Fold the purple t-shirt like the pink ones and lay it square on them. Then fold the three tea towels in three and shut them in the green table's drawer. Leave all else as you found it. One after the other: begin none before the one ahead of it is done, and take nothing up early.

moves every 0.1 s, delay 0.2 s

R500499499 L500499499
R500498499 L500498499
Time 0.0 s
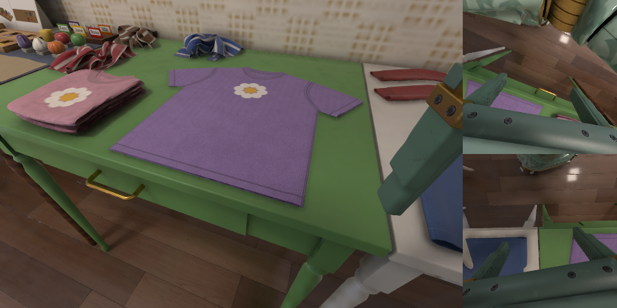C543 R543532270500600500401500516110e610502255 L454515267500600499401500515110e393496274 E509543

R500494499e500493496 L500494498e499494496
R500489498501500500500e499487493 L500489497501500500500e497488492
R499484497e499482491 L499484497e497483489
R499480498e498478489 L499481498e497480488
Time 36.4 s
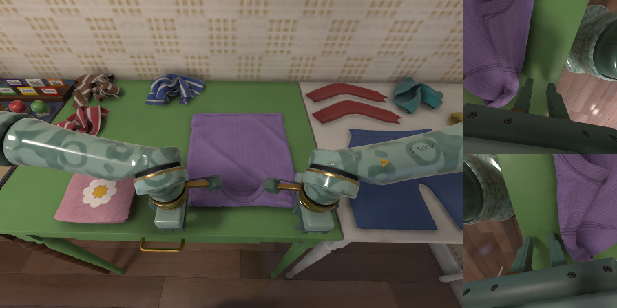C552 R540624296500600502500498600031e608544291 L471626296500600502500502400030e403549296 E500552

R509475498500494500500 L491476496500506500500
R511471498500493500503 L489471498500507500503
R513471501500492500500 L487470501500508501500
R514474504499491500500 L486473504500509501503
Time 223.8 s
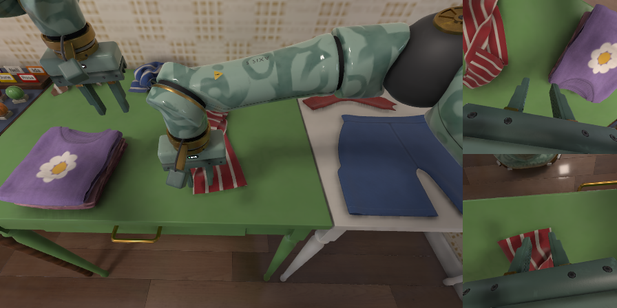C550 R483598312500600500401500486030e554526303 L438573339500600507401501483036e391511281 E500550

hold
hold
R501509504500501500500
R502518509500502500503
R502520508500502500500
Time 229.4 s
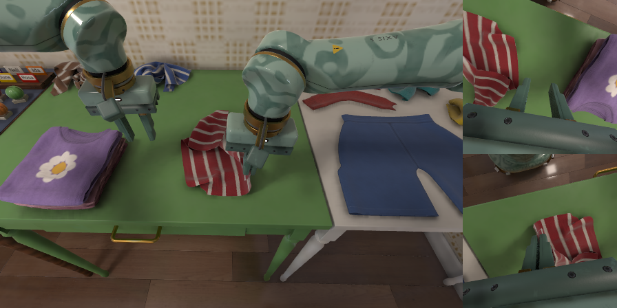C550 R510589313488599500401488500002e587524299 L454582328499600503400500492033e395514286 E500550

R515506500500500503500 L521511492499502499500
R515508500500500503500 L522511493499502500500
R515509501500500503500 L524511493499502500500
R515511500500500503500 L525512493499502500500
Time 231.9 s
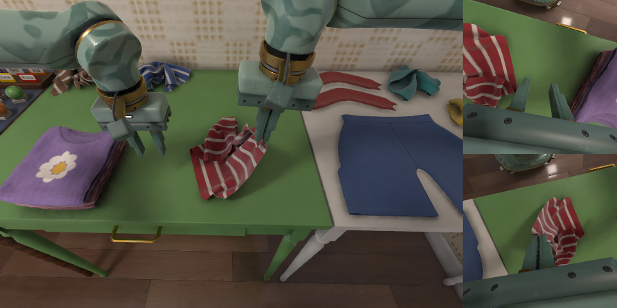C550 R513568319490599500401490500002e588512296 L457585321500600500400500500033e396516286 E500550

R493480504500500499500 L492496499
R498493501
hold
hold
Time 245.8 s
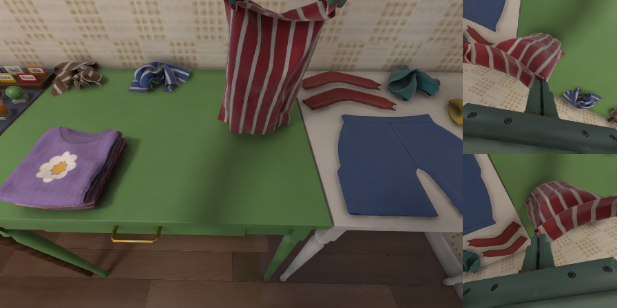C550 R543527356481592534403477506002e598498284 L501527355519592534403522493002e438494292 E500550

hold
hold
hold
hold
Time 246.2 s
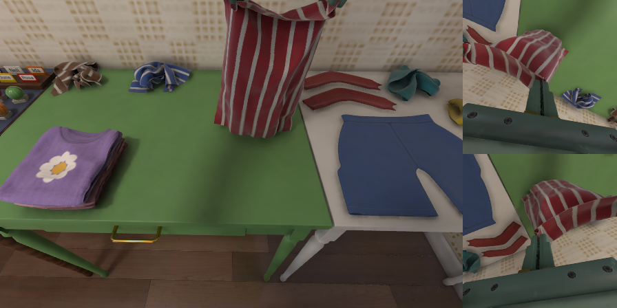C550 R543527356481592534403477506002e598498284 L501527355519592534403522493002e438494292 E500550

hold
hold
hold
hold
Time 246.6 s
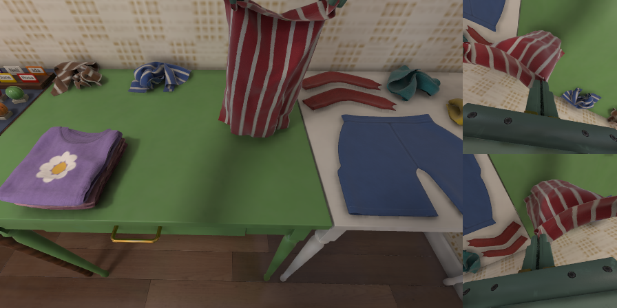C550 R543527356481592534403477506002e598498284 L501527355519592534403522493002e438494292 E500550

hold
hold
hold
hold
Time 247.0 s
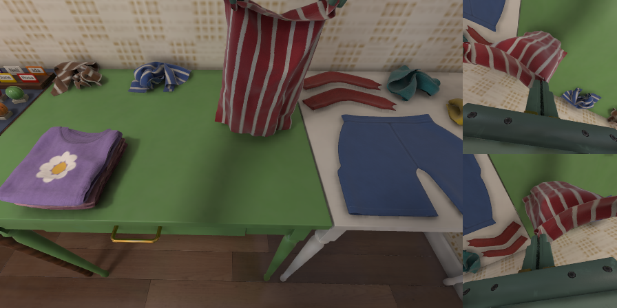C550 R543527356481592534403477506002e598498284 L501527355519592534403522493002e438494292 E500550

hold
hold
hold
hold
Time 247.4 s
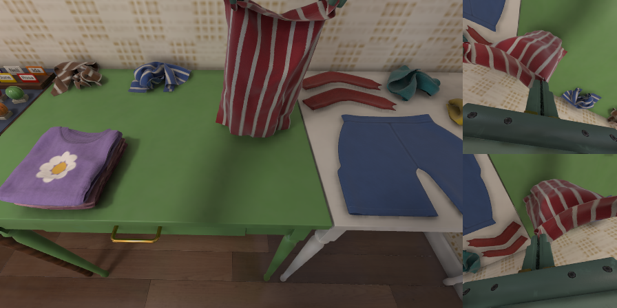C550 R543527356481592534403477506002e598498284 L501527355519592534403522493002e438494292 E500550

hold
hold
hold
hold
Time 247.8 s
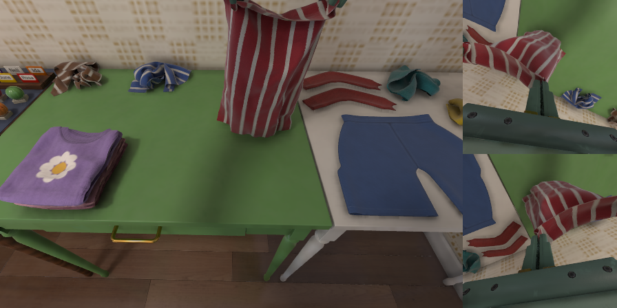C550 R543527356481592534403477506002e598498284 L501527355519592534403522493002e438494292 E500550

hold
hold
hold
hold
hold
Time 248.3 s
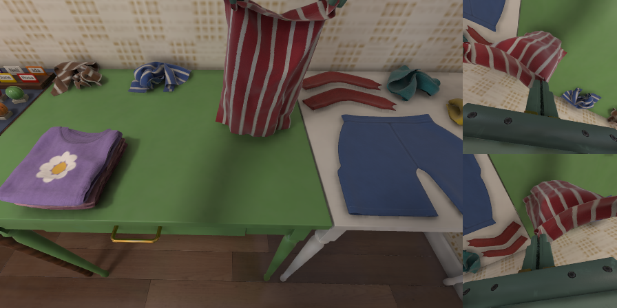C550 R543527356481592534403477506002e598498284 L501527355519592534403522493002e438494292 E500550

hold
R500501506502501499500 L497501506502500500500
R501502513503501499500 L495503513503500500500
R501503516504500499500 L493503516503500501500
R502503515504500500500 L493503515504499501500
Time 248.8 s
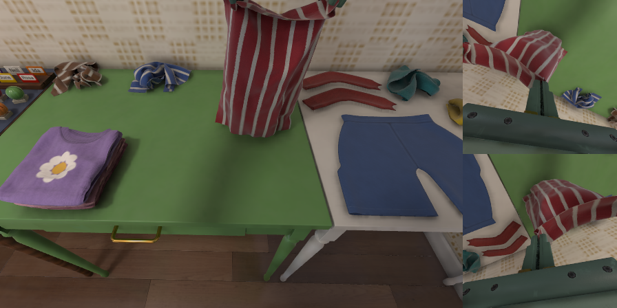C550 R543527357481592535403478506002e597499284 L501527356518592535403522494002e437495292 E500550

R502503514504501500500 L494502514504499500500
R501503514504501499500 L494502515504500500500
R501503515504501499500 L493503516504500501500
R502503515503500500500 L493503514504500501500
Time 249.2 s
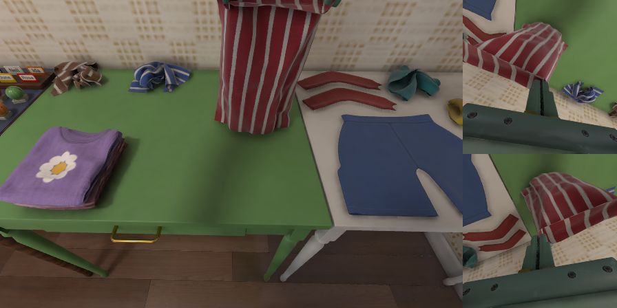C550 R544529364482590539403478506002e596500286 L498529363517590540403522494002e438497293 E500550

R502501508502500500500 L496501508
R501499502
hold
hold
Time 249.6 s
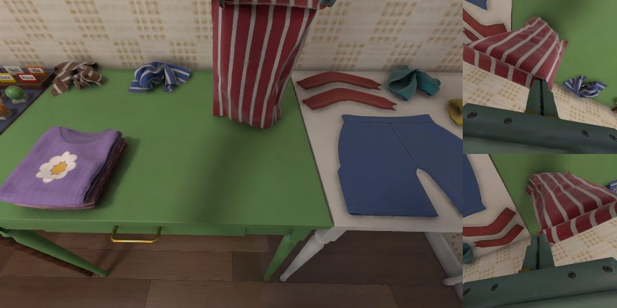C550 R544530369482589543403478505002e594502288 L496530369517588544402521495002e438498294 E500550

hold
hold
hold
hold
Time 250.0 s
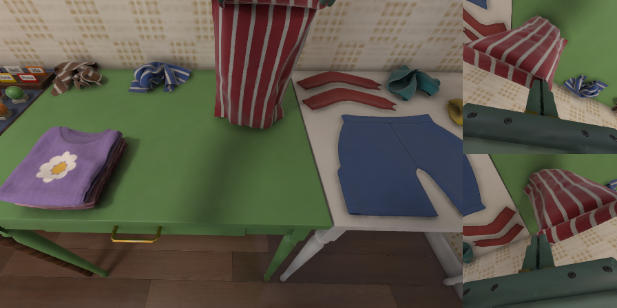C550 R544530369482588543403478505002e594502288 L496530369517588544402521495002e438498294 E500550

hold
hold
hold
hold
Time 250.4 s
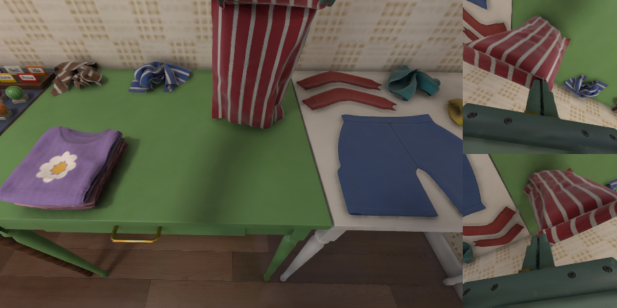C550 R544530369482588543403478505002e594502288 L496530369517588544402521495002e438498294 E500550

hold
hold
hold
hold
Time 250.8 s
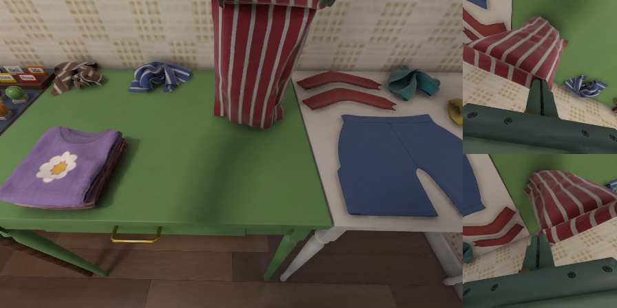C550 R544530369482588543403478505002e594502288 L496530369517588544402521495002e438498294 E500550

hold
hold
hold
R500498483498500499500 L498498483497500500500
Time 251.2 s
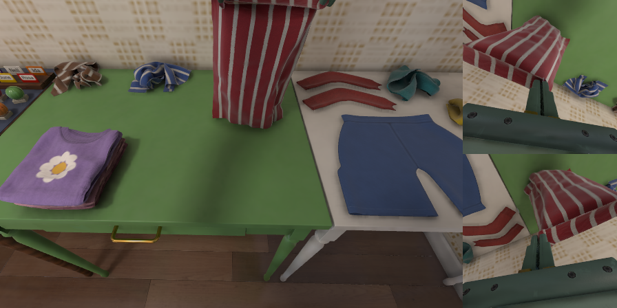C550 R544530369482588543403478505002e594502288 L496530369517588544402521495002e438498294 E500550

R498497468495500499500 L498497468495500500500
R497496462494500500500 L497496462494500500500
R498497463493500500500 L498497463493500501500
R499499465493500500500 L499499465493501501500
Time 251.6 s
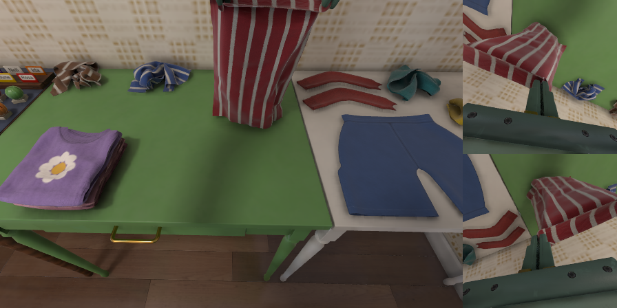C550 R544530365483589542402479505002e597500285 L496530365517589541402521495002e434496292 E500550

R499499465493500500500 L499499465493501500500
R499499463493500499500 L498499463493501500500
R500500461492500499500 L498499461492501501500
R501501462491499500500 L499501462492501501500
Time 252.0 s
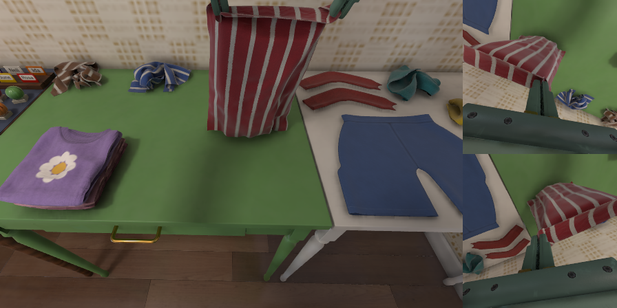C550 R543529348482593532402479507002e602498281 L495529348517593532402521493002e428493290 E500550

R501502464492499500500 L500502464492501501500
R500502470493500500500 L500503471493500500500
R500503479495500500500 L499503480495500500500
R500506491 L499506492
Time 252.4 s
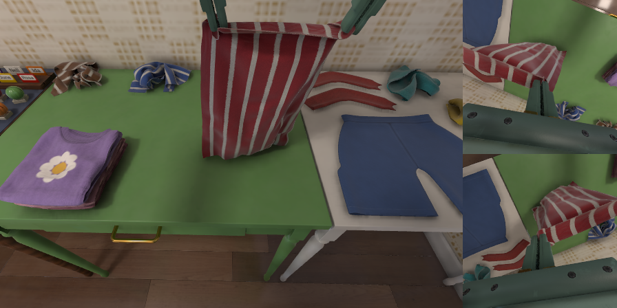C550 R543530333482596522402480508002e606498277 L495530332517596522402519492002e423491287 E500550

R501510502 L500509502
R501512509 L500511509
R500512512 L500512513
R500511513 L499512514501500500500
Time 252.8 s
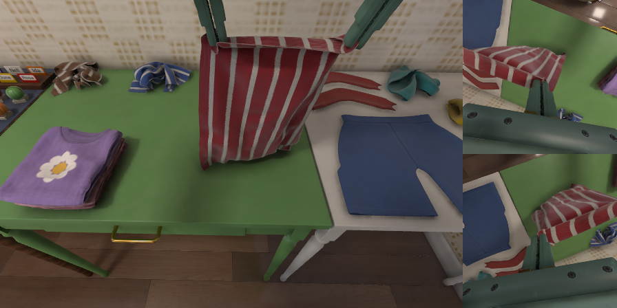C550 R543533329482597518402480508002e608499276 L495533328517597517402519491002e422492288 E500550

R500510514501500499500 L499510514502500500500
R500510516503501499500 L500509515502500500500
R501511518504501500500 L500510518503500500500
R501513519503500500500 L500513520503500500500
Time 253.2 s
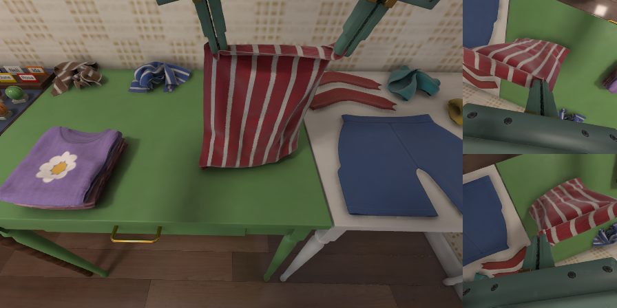C550 R542538335482597518402481508002e607501279 L495538334517597518402519491002e423496290 E500550

R500517521503500500500 L500517522503499500500
R500521524504501500500 L500521524504499500500
R500524525504501500500 L500524525504500500500
R500527526504501500500 L500526526504500500500
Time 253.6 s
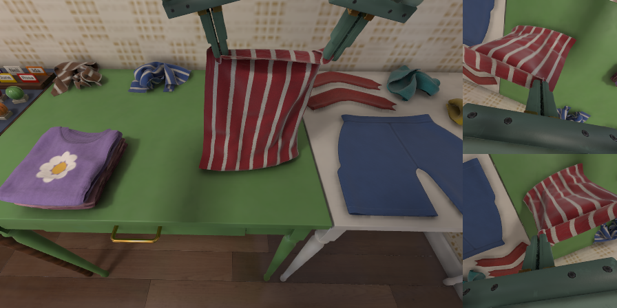C550 R543544343482596522402480508002e605505283 L495544343517596522402519491002e425500293 E500550

R500528526504500500500 L500528526504500500500
R500528526504500500500 L500528527504499500500
R501526526504501500500 L500526527504499500500
R501525525504501500500 L500525526505500500500
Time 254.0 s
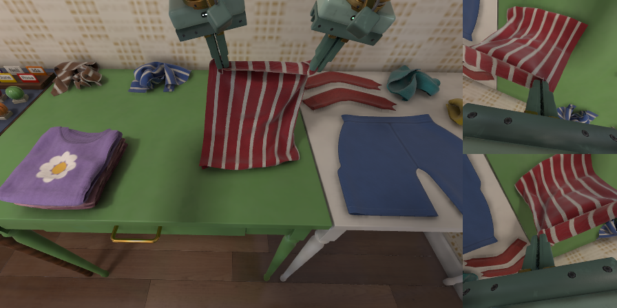C550 R542556355482595527402480507002e602511288 L495556355517595527402520492002e427507297 E500550

R500525525504500500500 L500525525505500500500
R500524525504501500500 L500524525504500500500
R500523524504501500500 L500523525504499499500
R500523524504501500500 L500523524504499499500
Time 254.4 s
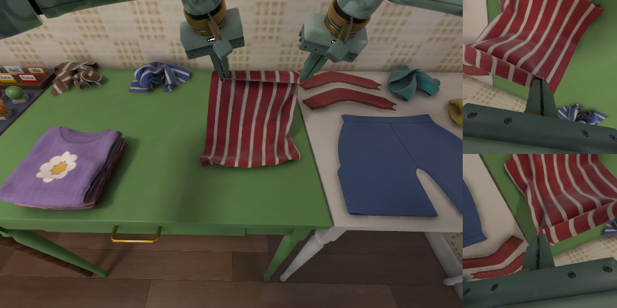C550 R543568366482593532402479507002e599519293 L495568366517593533402520493002e432515301 E500550

R500523525504500500500 L500523525504500500500
R500523525505500500500 L500523525504500500500
R500521523504501500500 L500521523504499500500
R500512513 L500512514
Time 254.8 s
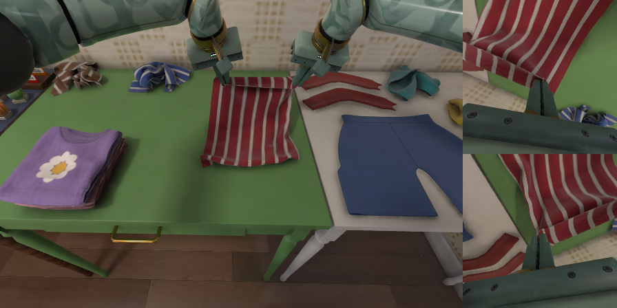C550 R543579377483591537402479506002e593526297 L495579377517591537402521494002e437524303 E500550

R500502504
R500498499501500500500
hold
hold
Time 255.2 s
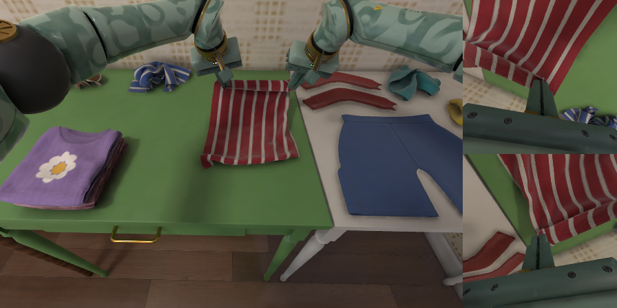C550 R543585384483590540403479506002e589530299 L495585383517590540402521494002e442529304 E500550

hold
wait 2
L499499500
hold
hold
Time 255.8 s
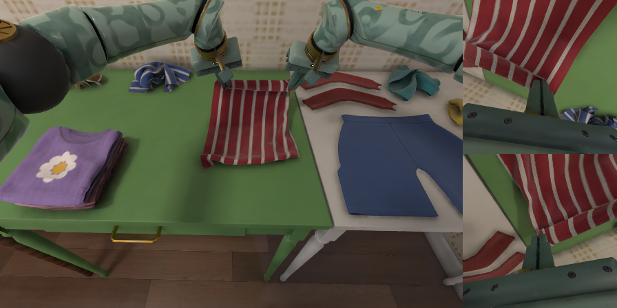C550 R542585384483590540403478506002e589530299 L495584384517590541402521494002e442529304 E500550

L500499499
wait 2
R500505504 L500505504
R500510508 L500512508
R500513508 L500515507
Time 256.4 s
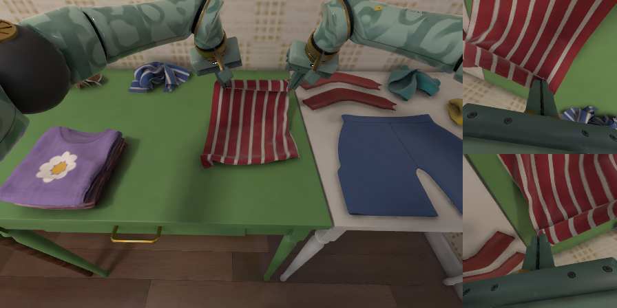C550 R542585384483590540403478506002e589530299 L495585384517590541402521494002e442529304 E500550

R500512504 L500513503
R500511497499500499500 L499511497499500500500
R500511490497500499500 L499511492497501500500
R499511484495500499500 L499512486495501501500
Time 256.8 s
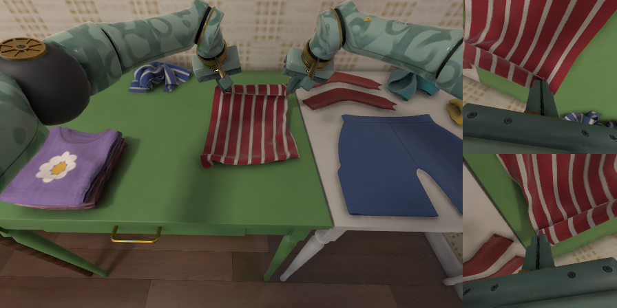C550 R542590386483590540402479506002e586534300 L495591386516590540402521494002e446533304 E500550

R499511480493500499500 L498512480493501501500
R499511478492500499500 L498510478492501501500
R499510479493499499500 L498510480493500501500
R499510480494500499500 L499511482494500502500
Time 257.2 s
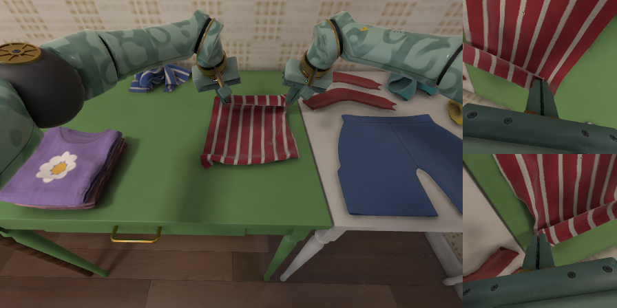C550 R542596380484593532402481507002e588535300 L494596380516593532402520493002e443535304 E500550

R499510482495500499500 L499510483495501501500
R499510484495500499500 L498510484496501501500
R499510484496500499500 L498510485496500501500
R499510485496500499500 L499509486496500501500
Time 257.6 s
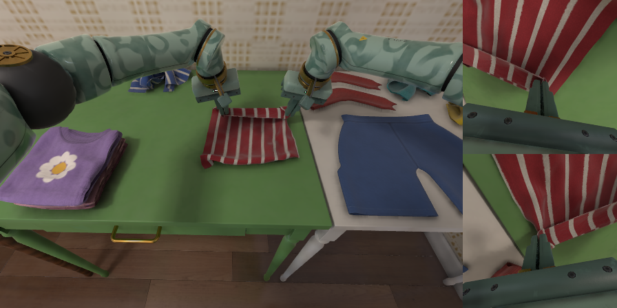C550 R541601371485596524402483508002e590535299 L494601372515596524402517492002e440535304 E500550

R500509485497500500500 L499509485497500501500
R499509485497500500500 L499509486497500501500
R499508486 L499509487497500500500
R500505492498500499500 L499505492
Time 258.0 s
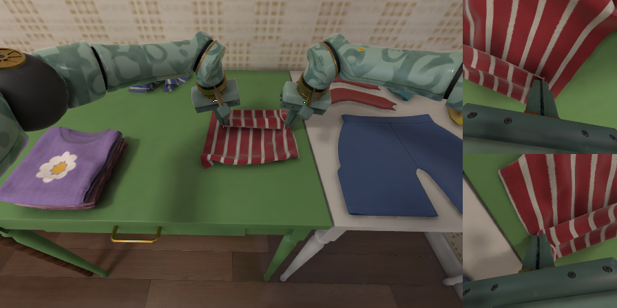C550 R541605365486597519402484509002e592536298 L493606366514597519402516491002e437536304 E500550

L500501497
R500499499
hold
hold
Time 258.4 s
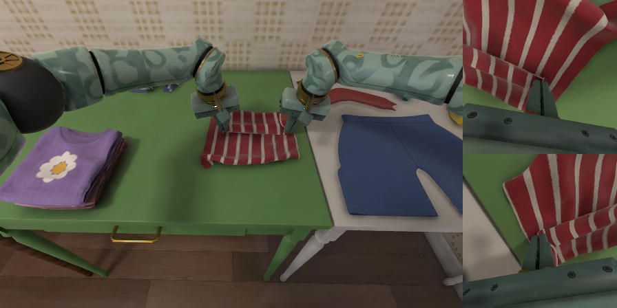C550 R541607362486598517402485509002e593537298 L493608363514598517402516491002e436537304 E500550

R498500498500500499500 L496500497499500501500
R495501496499500498500 L494501495498500502500
R493501495498500498500 L493502495498500503500
R494501495497500498500 L493502496498500503500
R497501497 L496501497
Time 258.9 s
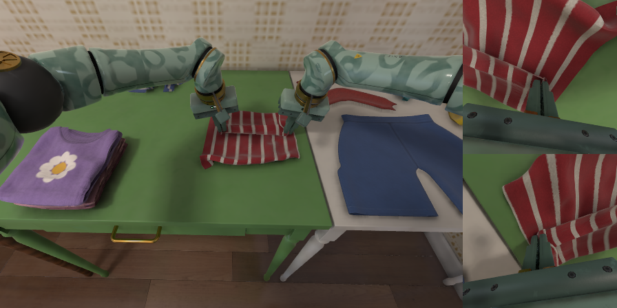C550 R540607361487598516401486509002e592537298 L492608362513598516402514490002e435537304 E500550

hold
hold
R500499499
R500499499500500499510 L499499499500501500510
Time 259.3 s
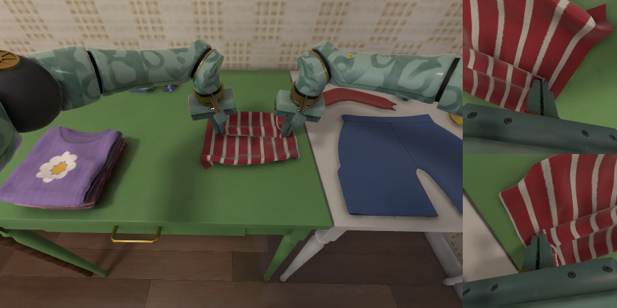C550 R538608360489598514401488509002e590536299 L490609361510598514401512490002e435537304 E500550

R500499499500500499506 L499499499500501500507
hold
hold
R500499500500500500508 L500498500500500500506
R500498500
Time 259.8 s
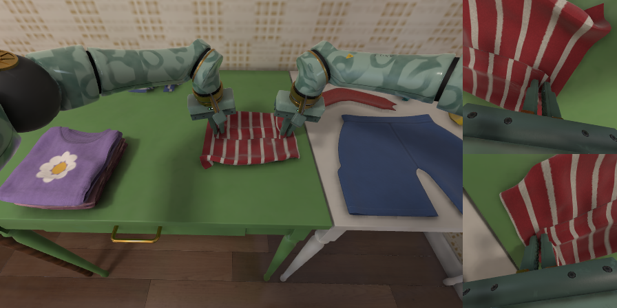C550 R538608360490599513401488509006e590536299 L490609361511598514401512491008e435537304 E500550

R501497499500500500506 L500498499500500500506
R501495499 L500495499
R501493499501500500505 L499492499500499501506
R501490498501500499500 L498490498
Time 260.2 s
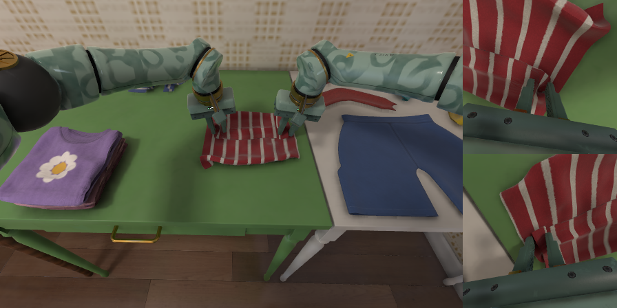C550 R539607360490599513401488509021e590536299 L490608361510599514401512491020e435536304 E500550

R501488497500500498503 L499488496500500502500
R502484495499500498500 L498484494
R502481492498500498500 L497480490499501502505
R503478488497499498500 L495477485498501503500
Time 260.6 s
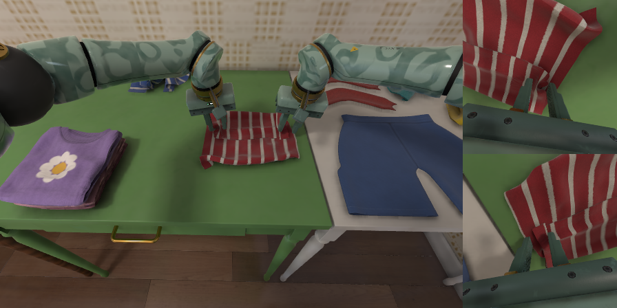C550 R539604360491599514401490509029e591533299 L490604361509599514401510490026e434533304 E500550

R503477485497498498503 L495476481497502503500
R503479483497498497500 L495478478496502503500
R502483481496498497500 L494483477495502503500
R502488480495498497500 L494489477495502502500
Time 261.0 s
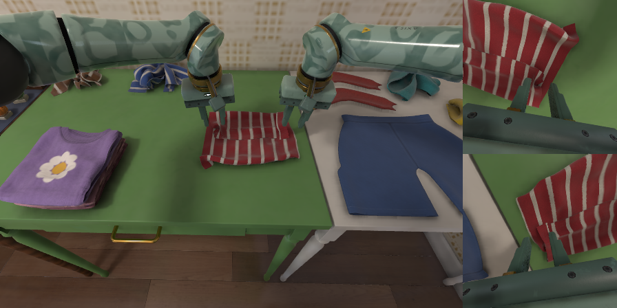C550 R540596356494599511401493509032e593527297 L488596356506599512401507491031e431526303 E500550

R502493479495498498500 L494494476496502502500
R502496477495498498500 L494496474496502503500
R501497477496498498500 L494498474495502503500
R501498485497499498500 L496499484
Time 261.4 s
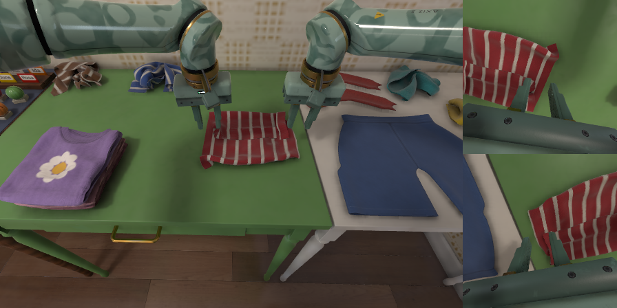C550 R541589347498600504400497505032e595522295 L486590345502600505400503494031e426520301 E500550

hold
hold
hold
hold
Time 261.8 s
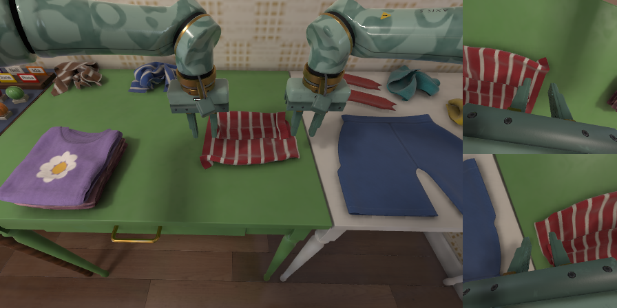C550 R542589340500600500400500504032e596521294 L484589338500600501400500496031e424519300 E500550

L500499499
B501499500
B504497500
B508494500
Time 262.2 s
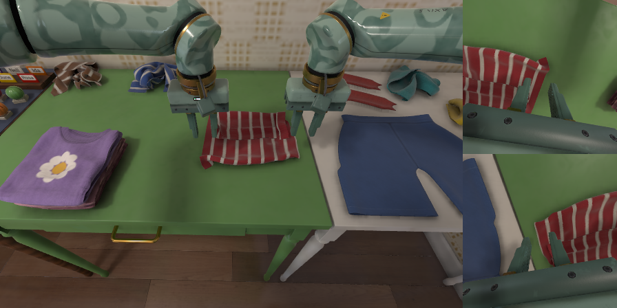C550 R542589341500600500400500504032e596521294 L484589338500600500400500496031e424519300 E500550

B512490499
B515488499
B517487499
B516487499
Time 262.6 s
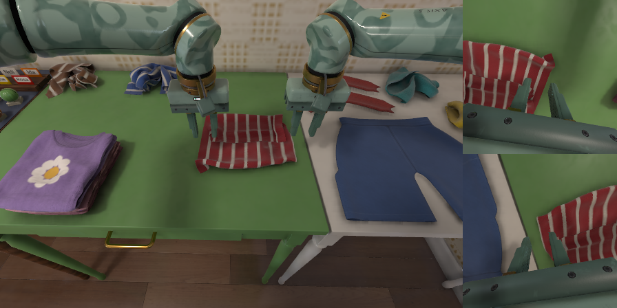C550 R542589341500600500400500504032e596521294 L484589338500600500400500496031e424519300 E500550

B515488499
L500499499500501500500 B512490499
B509493499
L500499498500500500500 B505496499
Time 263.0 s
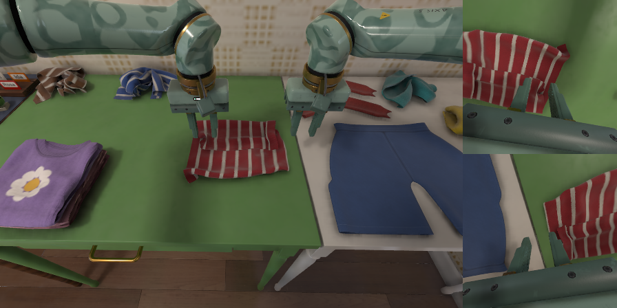C550 R542589341500600500400500504032e596521294 L484589338500600500400500496031e423519300 E500550

hold
L499499499
hold
L500500500
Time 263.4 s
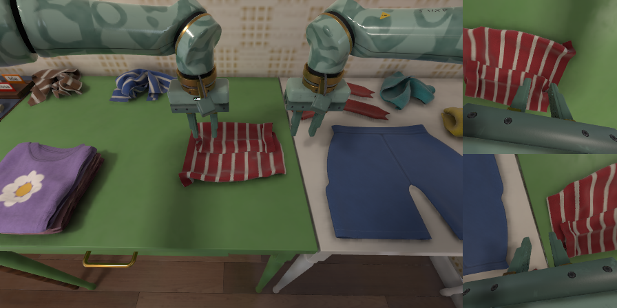C550 R542589341500600500400500504032e596521294 L484589338500600500400500496031e424519300 E500550

hold
hold
hold
R496499504500507501500 L497499504500493499500
R492500508500513502500 L494500508500486498503
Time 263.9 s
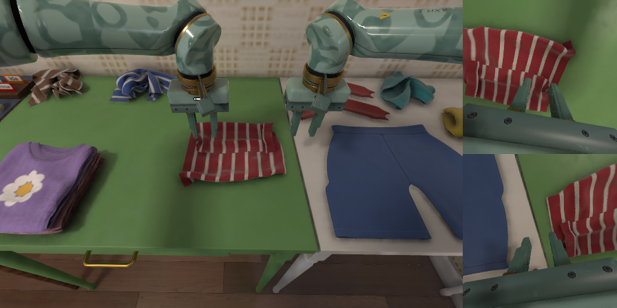C550 R542589341500600500400500504032e596521294 L484589338500600500400500496031e424519300 E500550

R490500509500515502500 L492500510499484497500
R490499509500515502503 L492499510499484497500
R491500509499516503500 L493500509499484498500
R491500509499516503500 L494500509499484498500
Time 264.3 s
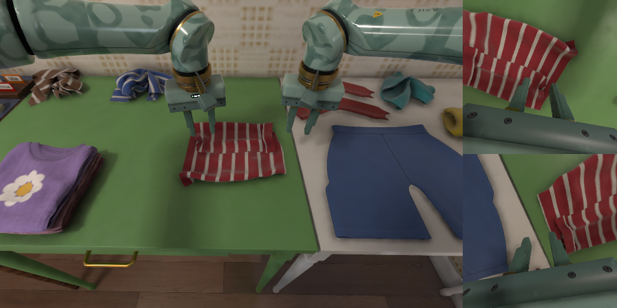C550 R539589343498600500402498519032e594522296 L482589341502600500402502480034e423520300 E500550

R492500509499515502500 L495500510499485497500
R492500509499515502500 L495500510499485497500
R492500509499515502500 L495500509499484498500
R493500509499515502500 L496501509499484498500
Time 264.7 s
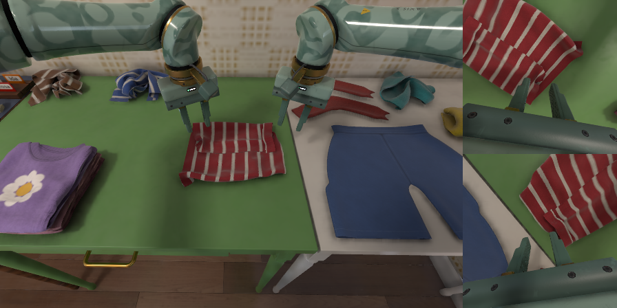C550 R535589348494600499409495542035e590524298 L479590345506600499410505457034e421522300 E500550

R494500509499515502500 L497501510498485498500
R494500509499515502500 L498501510498485498500
R495500509499515502500 L499500510498485498500
R495500509498515502500 L499500510498485498500
